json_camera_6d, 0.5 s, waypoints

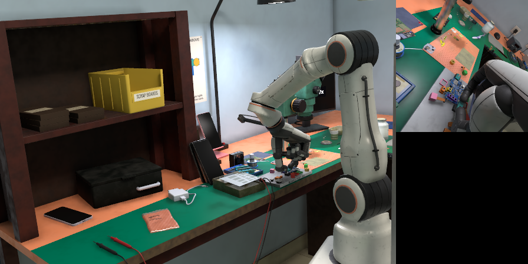R 318 135 1681, 11 98 19, 73 -21 65, 4, tips 24 48 155, 25 83 157, 9 64 89, -14 60 80, -31 59 72. Camera 560, -8 -97 -22
{"arm": {"position": [0.318, 0.135, 1.681], "rotation": [-0.670, -0.075, 0.738, 0.735, -0.208, 0.646], "gripper": 0.004, "thumb": [0.024, 0.048, 0.155], "index": [0.025, 0.083, 0.157], "middle": [0.009, 0.064, 0.089], "ring": [-0.014, 0.060, 0.080], "little": [-0.031, 0.059, 0.072]}}

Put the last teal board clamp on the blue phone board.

{"arm": {"position": [0.319, 0.143, 1.683], "rotation": [-0.670, -0.075, 0.739, 0.735, -0.208, 0.646], "gripper": 0.000, "thumb": [0.025, 0.058, 0.151], "index": [0.027, 0.074, 0.153], "middle": [0.009, 0.064, 0.090], "ring": [-0.015, 0.061, 0.079], "little": [-0.030, 0.059, 0.073]}}
